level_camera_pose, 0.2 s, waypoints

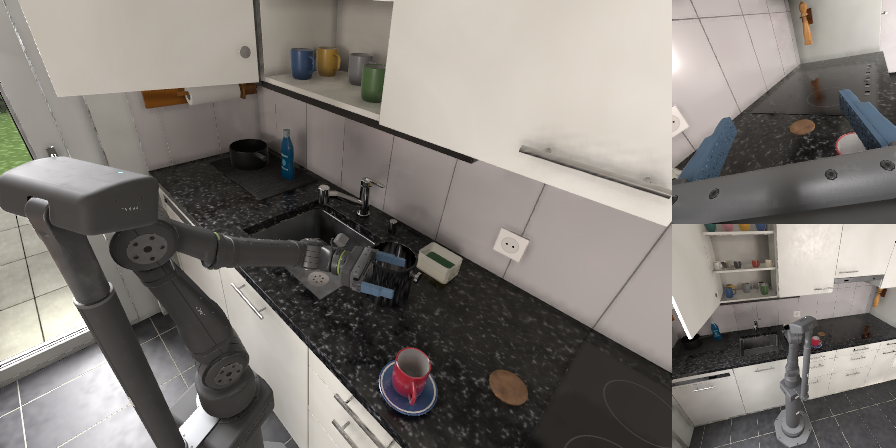R 167 545 586, 92 -5 -38, -38 -1 -92, 110. Camera 788, 3 56 83, 100 -5 0
R542636397592495462462499408110

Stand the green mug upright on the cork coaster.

R540628407594496466466499406110
